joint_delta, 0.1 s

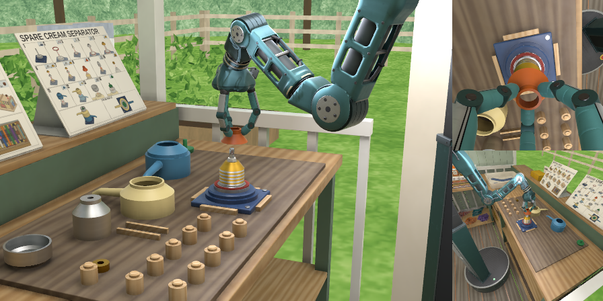R joints 48 14 115 -15 -91 -163, 330 -325 190, -1 -1 -100, -32 95 0, 27, tips 0 -21 152, 20 12 152, -18 10 152. Torso joints 811. Base. Camera 546 991 491, -14 -96 -26, -99 15 0

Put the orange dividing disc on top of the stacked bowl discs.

R492500497504501502485t500508497i490494496m511494495
